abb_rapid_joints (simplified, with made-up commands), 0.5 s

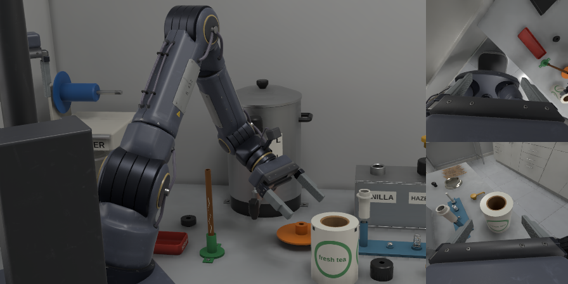R joints 36 28 -25 107 -63 66 147, 101 -597 150, -77 -32 -56, -38 92 0, 110. L joints -55 22 2 78 -12 96 57, 305 -51 434, 0 0 -100, 0 -100 0, 110. Torso joints 524. Base. Camera -1088 158 732, 87 -40 -29, -43 -90 -5
T_ROB_R: MoveAbsJ [36.1,27.7,-25.1,107.3,-62.9,65.8,147.0], v10, fine, tool0;
T_ROB_R: g_MoveTo 110.0;
T_ROB_L: MoveAbsJ [-54.8,22.4,1.6,78.4,-11.6,96.1,56.8], v10, fine, tool0;
T_ROB_L: g_MoveTo 110.0;
Set_torso [524.2];
Set_base [0.0,0.0,0.0];

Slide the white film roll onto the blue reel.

T_ROB_R: MoveAbsJ [41.0,31.1,-27.7,108.1,-66.5,58.0,148.9], v100, fine, tool0;
